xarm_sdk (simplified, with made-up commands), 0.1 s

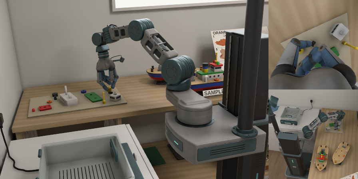R 317 -526 49, -8 18 -98, 91 41 0, 21, tips 0 -20 157, -23 0 97, 0 20 158, 14 0 130. Base. Camera 548 1013 557, -22 -92 -32, -97 25 -4
arm.set_servo_cartesian([317.1, -525.9, 49.5, 179.8, -11.3, 114.3])
arm.set_gripper_position(111)
arm.move_thumb(0.0, -20.0, 157.3)
arm.move_index(-23.0, 0.0, 97.1)
arm.move_middle(0.0, 19.9, 157.8)
arm.move_ring(14.2, 0.0, 130.0)
base.move(0.0, 0.0, 0.0)

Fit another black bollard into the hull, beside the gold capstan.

arm.set_servo_cartesian([316.8, -525.1, 46.3, 179.3, -11.3, 118.4])
arm.set_gripper_position(113)
arm.move_thumb(0.0, -19.9, 157.3)
arm.move_index(-23.8, 0.0, 98.3)
arm.move_middle(0.0, 20.5, 157.9)
arm.move_ring(17.0, 0.0, 127.8)
